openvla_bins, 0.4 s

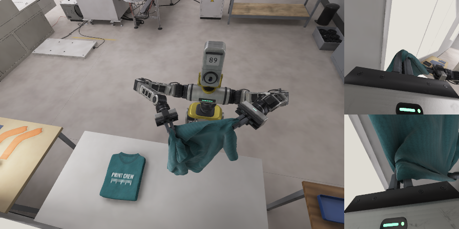R 2 91 810, 32 80 -51, 95 -30 13, 9. L 233 42 664, -84 43 -34, -55 -66 52, 3. Base. Camera 1391, -6 -59 -81

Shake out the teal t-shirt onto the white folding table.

128 129 129 128 128 128 10 127 127 127 128 128 127 0 128 128 128
